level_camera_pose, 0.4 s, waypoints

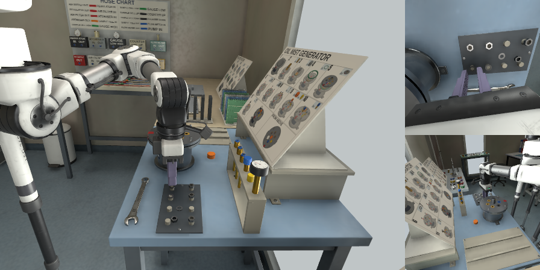R -63 343 501, 1 100 0, 18 0 -98, 21. Camera 1237, 2 40 92, 100 -5 0
R484586375501600500518500402021

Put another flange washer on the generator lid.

R485591376500600500518500402021
